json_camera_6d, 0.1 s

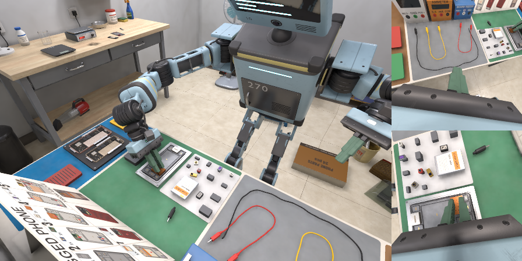R -128 124 733, 40 86 31, -58 50 -64, 11. L 379 71 555, -55 80 24, -50 -55 67, 0. Base. Camera 1452, 0 -77 -64
{"right": {"position": [-0.128, 0.124, 0.733], "rotation": [0.707, -0.072, -0.704, -0.583, 0.504, -0.637], "gripper": 0.011}, "left": {"position": [0.379, 0.071, 0.555], "rotation": [-0.671, -0.251, -0.698, -0.496, -0.548, 0.673], "gripper": 0.000}, "base": [0.000, 0.000, 0.000]}

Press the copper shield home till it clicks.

{"right": {"position": [-0.128, 0.138, 0.744], "rotation": [0.708, -0.065, -0.703, -0.583, 0.509, -0.634], "gripper": 0.011}, "left": {"position": [0.378, 0.073, 0.555], "rotation": [-0.671, -0.249, -0.698, -0.496, -0.548, 0.673], "gripper": 0.000}, "base": [0.000, 0.000, 0.000]}
